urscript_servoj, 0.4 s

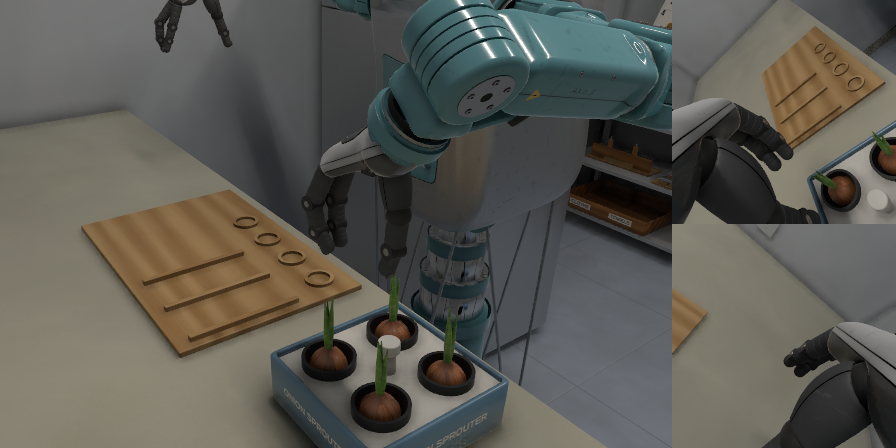R joints 111 70 -77 130 78 -88 59, 442 -275 1114, 0 0 -100, 100 0 0, 96, tips 15 -12 123, 21 106 124, 4 106 125. L joints 105 71 -86 62 124 -93 -77, 477 487 1061, 0 0 -100, -32 95 -1, 52, tips 15 -14 124, 22 -81 125, 4 -80 126. Torso joints 289. Base. Camera 716 949 1345, -38 -81 -44, -91 42 1
servoj([1.9370, 1.2225, -1.3441, 2.2700, 1.3537, -1.5313, 1.0355]) # right
rq_move(0) # right
set_thumb([0.015, -0.012, 0.123]) # right
set_index([0.021, 0.106, 0.124]) # right
set_middle([0.004, 0.106, 0.125]) # right
servoj([1.8347, 1.2456, -1.4947, 1.0789, 2.1575, -1.6286, -1.3394]) # left
rq_move(118) # left
set_thumb([0.015, -0.014, 0.124]) # left
set_index([0.022, -0.081, 0.125]) # left
set_middle([0.004, -0.080, 0.126]) # left
set_torso([0.289])
set_base([0.000, 0.000, 0.0000])

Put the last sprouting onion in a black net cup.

servoj([1.8417, 1.2390, -1.4777, 0.9698, 2.1366, -1.7041, -1.4139]) # left
set_thumb([0.015, -0.013, 0.124]) # left
set_base([0.000, 0.000, 0.0001])
